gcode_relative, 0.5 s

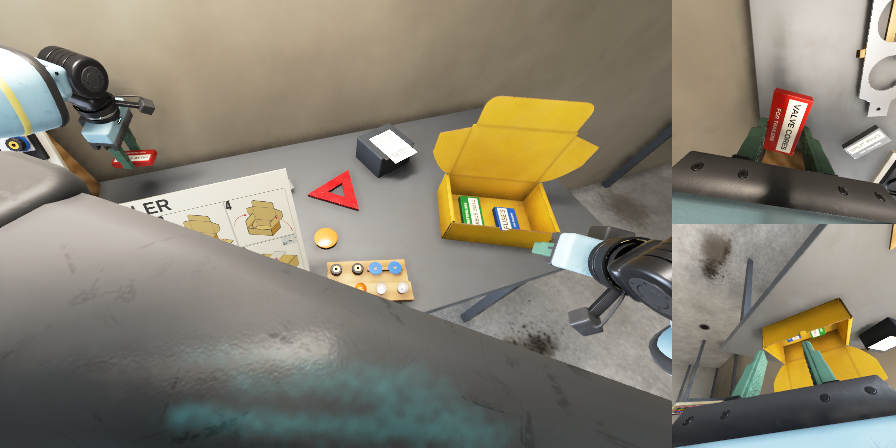R 448 -249 171, 58 1 -82, -1 100 0, 50. L 414 672 121, 1 17 -99, -90 -43 -8, 44. Base. Head 21 56. Camera 111 26 585, 52 20 -83, 35 -94 0

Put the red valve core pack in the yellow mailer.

T2 G91 G1 X53.8 Y-129.9 Z23.2 A0.7 B0.0 C-30.5 S42.0
M100 (base) -0.1 0.3 0.0
